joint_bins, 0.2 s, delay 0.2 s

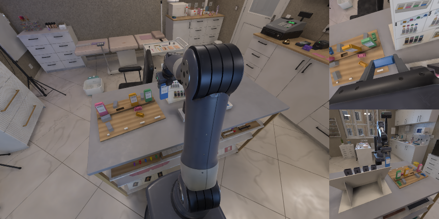R joints 9 27 81 9 45 -19, 606 -64 1116, 47 4 -88, 8 -100 0, 53. Torso joints 551. Base. Head -18 48. Camera 16 128 1575, 64 -21 -74, -32 -95 0

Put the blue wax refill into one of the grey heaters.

153 132 119 139 137 100 101 128 128 128 128 128 128
